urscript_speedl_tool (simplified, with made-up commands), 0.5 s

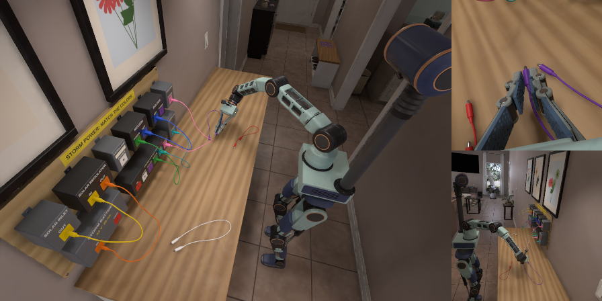R 14 928 1083, -42 64 -64, -83 1 56, 10. Base. Camera 992, 5 71 70, 100 -7 0

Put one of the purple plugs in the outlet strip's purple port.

speedl(in_tool([0.081, -0.013, -0.065, -0.61, -0.32, 0.72]), a=5)
rq_move(255)
set_base([0.000, 0.000, 0.000])
